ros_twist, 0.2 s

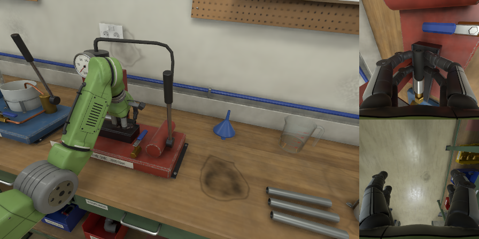R 626 114 959, 0 0 -100, 0 100 0, 126, tips 18 -74 147, 18 74 147, -18 74 147, -18 -74 147. L 139 738 1001, -5 47 -88, 1 -88 -48, 21, tips 18 17 145, 18 -20 146, -18 -19 146, -18 19 146. Camera 458 204 1379, -18 84 -51, 96 26 8

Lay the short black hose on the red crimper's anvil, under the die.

right_twist: {linear: {x: 0.000, y: 0.000, z: 0.000}, angular: {x: 0.00, y: 0.00, z: 0.00}}
right_gripper: {position: 0.126}
right_thumb: {thumb_x: 0.000, thumb_y: 0.000, thumb_z: 0.000}
right_index: {index_x: 0.000, index_y: 0.000, index_z: 0.000}
right_middle: {middle_x: 0.000, middle_y: 0.000, middle_z: 0.000}
right_ring: {ring_x: 0.000, ring_y: 0.000, ring_z: 0.000}
left_twist: {linear: {x: -0.004, y: 0.009, z: -0.002}, angular: {x: 0.00, y: 0.00, z: 0.00}}
left_gripper: {position: 0.006}
left_thumb: {thumb_x: 0.000, thumb_y: 0.000, thumb_z: 0.000}
left_index: {index_x: 0.000, index_y: 0.000, index_z: 0.000}
left_middle: {middle_x: 0.000, middle_y: 0.000, middle_z: 0.000}
left_ring: {ring_x: 0.000, ring_y: 0.000, ring_z: 0.000}
